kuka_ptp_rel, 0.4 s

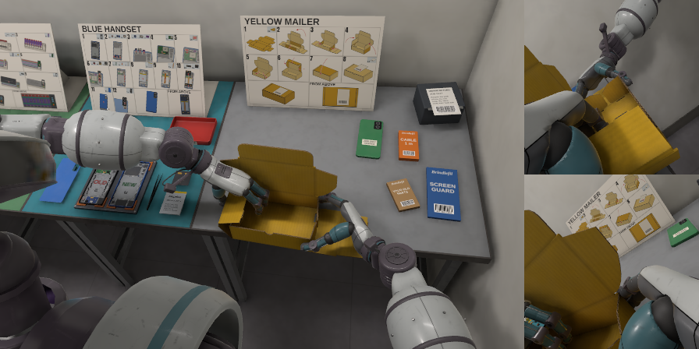R joints 17 56 -23 103 133 -30 -13, 564 -224 39, -6 94 -33, 100 7 0, 119, tips 21 -19 148, 30 129 151, 6 129 154. L joints 91 42 -100 109 90 -30 -30, 566 -38 38, 1 -17 -99, -6 98 -17, 68, tips 21 -11 153, 30 -99 155, 6 -99 154. Torso joints 497. Base. Camera 22 -358 986, 55 25 -79, 29 -95 -10

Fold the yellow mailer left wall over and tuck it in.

R: GRIP(112.7)
L: PTP_REL {A1 -5.99, A2 2.49, A3 5.70, A4 -0.54, A5 11.06, A6 3.19, A7 -14.15}
L: GRIP(78.7)
L: SET_thumb({thumb_x -0.1, thumb_y 2.1, thumb_z -0.1})
L: SET_index({index_x 0.1, index_y -6.2, index_z 0.0})
L: SET_middle({middle_x 0.0, middle_y -6.2, middle_z 0.0})
